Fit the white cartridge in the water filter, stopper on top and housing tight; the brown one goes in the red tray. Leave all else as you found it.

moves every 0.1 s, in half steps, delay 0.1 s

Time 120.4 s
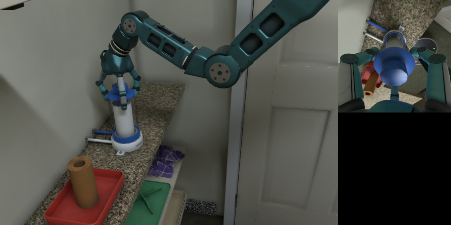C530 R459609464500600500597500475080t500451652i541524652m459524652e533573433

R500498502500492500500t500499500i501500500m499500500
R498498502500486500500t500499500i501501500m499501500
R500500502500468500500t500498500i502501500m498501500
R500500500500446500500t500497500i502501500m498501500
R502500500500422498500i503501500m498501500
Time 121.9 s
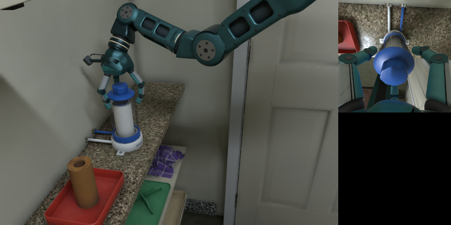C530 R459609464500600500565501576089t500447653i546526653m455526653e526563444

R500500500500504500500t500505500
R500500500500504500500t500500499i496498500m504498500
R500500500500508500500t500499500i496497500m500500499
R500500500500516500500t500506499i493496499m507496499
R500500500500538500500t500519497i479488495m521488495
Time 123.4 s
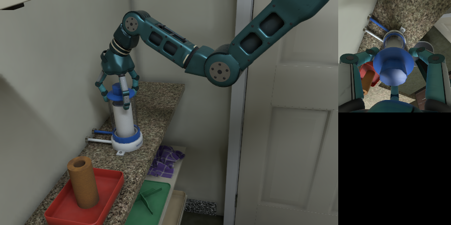C530 R459609464500600500599500485078t500451652i539523652m458524652e533573434

hold
Rt500510499i488494498m513493498
R498498498500506500500t500499500i500500501m501500500
Ri501500500m499500500
R498498498500504500500t500498500i501501500m499501500
R498500500500496500500t500498500i501501499m499501500
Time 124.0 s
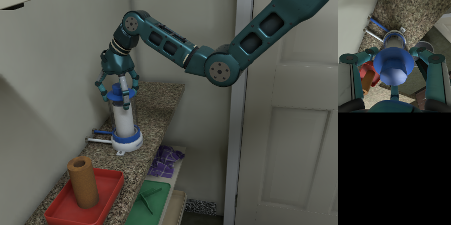C530 R459609464499600500599501485083t500450652i542524653m456525652e533573434

R500500500500490500500t500497500i502501500m499501500
R500500500500484498500i502501500m498501500
R500500500500472498500
R502500500500440500500i503502500
R502502500500416500500
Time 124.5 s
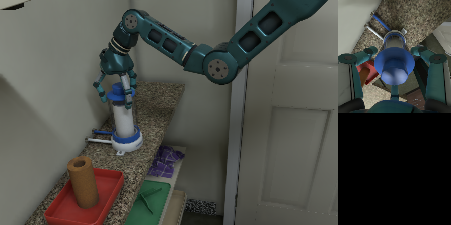C530 R459609464500600500599500513088t500447652i544525653m454527652e532571437

R500500502500440502500
hold
hold
hold
Rt500505500i496498500m504497500
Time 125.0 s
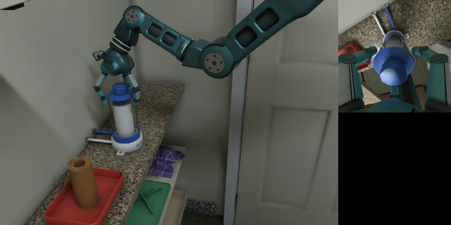C530 R459609464499600500592500538090t500447652i546526652m454527652e531570439

R498500500500502498500
Rt500505500i496498500
R500500500500504500500t500499500i496497500m504497500
R502500500500508500500t500504499i494497499m506497499
R502500500500514500500t500516498i481489496m520489496
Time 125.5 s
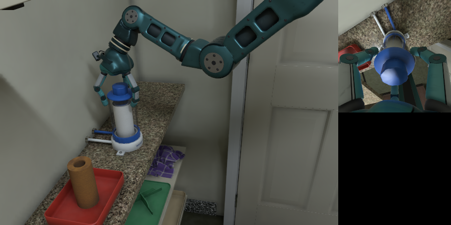C530 R459609464500600500594500535082t500449652i542524653m458524652e531570439

R500500500500526500500t500528494i469482490m531482490
R500498500500540500500t500531492i466480487m535480487
R500498498500546500500t500528493i469482489m533481489
R498500498500550500500t500526494i473484491m531482490
R502500500500554500500t500521495i473484491m529483491
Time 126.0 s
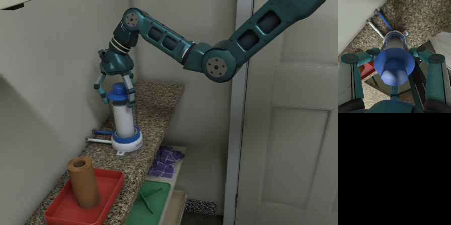C530 R458609464500600500600500507078t500454652i541524652m457525652e532572436

R506498499500554500500t500517496i474485492m527484492
R503500504500538500500t500517497i474485493m524486494
R498500502m523487494
R498500500500512500500t500521496i477487494
R498500500500512500500m525485493
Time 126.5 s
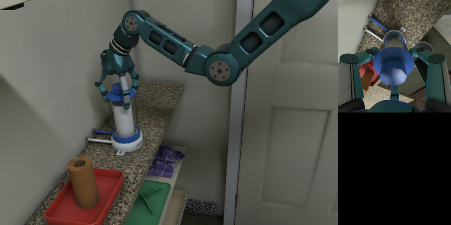C530 R459609464500600500599500487078t500451652i539523652m459524652e533573435

hold
Rt500516498i483490496m519488496
Rt500506499i494497499m507496499
R498500500500512500500t500499500i501500500m499500500
R498500500500512500500t500499500i501501500m499501500
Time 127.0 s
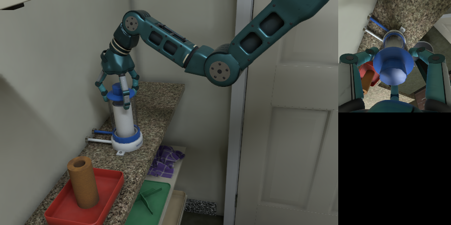C530 R459609464500600500599500484081t500450652i540523652m457525653e533573434

R498500498500510500500t500498500i502501500m499500500
R498500498500508500500t500498500i502501500m499500500
R500496500t500495500i506503500m496502500
R500474500t500490500i512507500m490506500
R502452500502500502500t500485500i516509500m487508500
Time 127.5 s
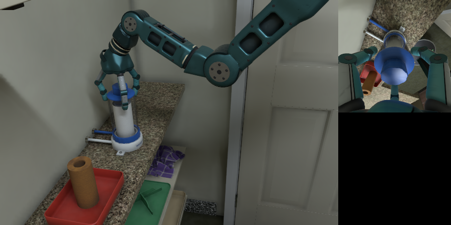C530 R459608464500600499598500479089t500446652i545526652m454526653e532573434

R506442499506496509500t500484500i516509500m485509500
R513448495511492516500t500487500i511506500m489506500
R526462489514488522500t500493500
R535474483515486526500
R542478484517486525500
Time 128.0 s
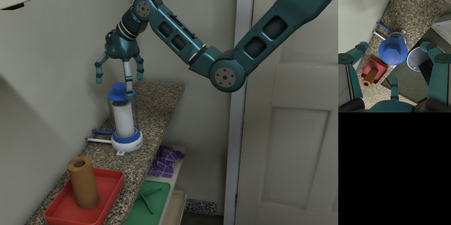C530 R463594462483598510598518488129t500427652i563536653m438536653e539579431

R542478484517486525500
R540476484517486525500
R538474484518486527500
R536476485516486527500
R536476485515486526500
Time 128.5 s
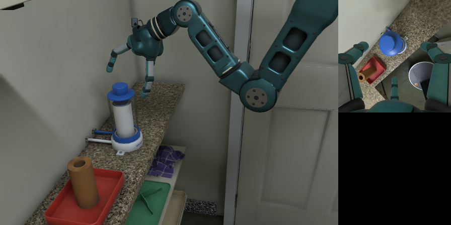C530 R473587458456587521590543506129t500427652i563536653m437536653e558588423

R536478485517486525500
R532480486515486524500
R519488492509492515500
R506496499
hold
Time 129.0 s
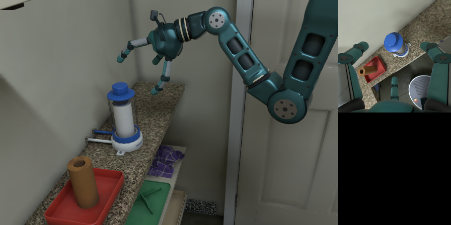C530 R480582455441576526581556519129t500427652i563536653m437536653e570591418

R498502500
hold
hold
hold
hold
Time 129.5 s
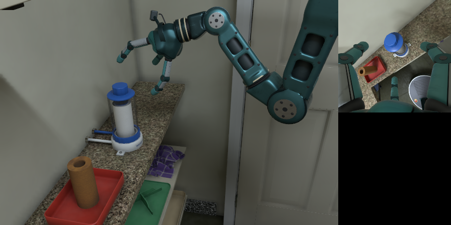C530 R480582455441577525581556519129t500427652i563536653m437536653e570591418

hold
hold
hold
hold
hold
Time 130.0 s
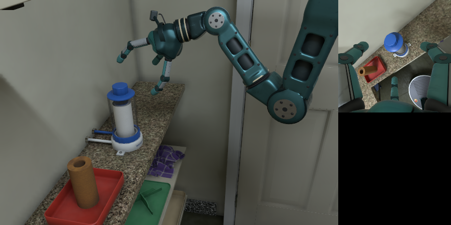C530 R480583455441577525581556519129t500427652i563536653m437536653e570591418

hold
hold
hold
hold
hold
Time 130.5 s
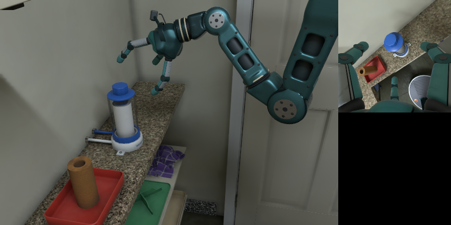C530 R480582455441577525581556519129t500427652i563536653m437536653e570591418

done
